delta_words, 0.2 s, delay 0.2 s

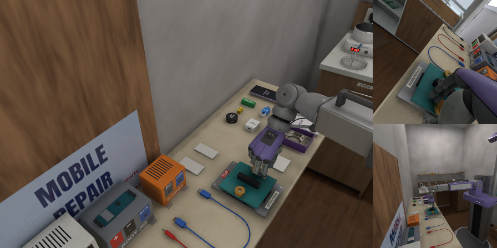R 206 668 562, 5 100 5, -71 7 -70, 29, tips 15 25 122, 24 70 123, 8 69 122, -8 31 78, -18 32 70. Base. Camera 1618, -3 65 76, 100 5 0

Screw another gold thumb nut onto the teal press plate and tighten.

R left 26 down 4 away 8 tipaway 0 open 3t500499500i500499500m498505501r500500500l501500499 B500500500
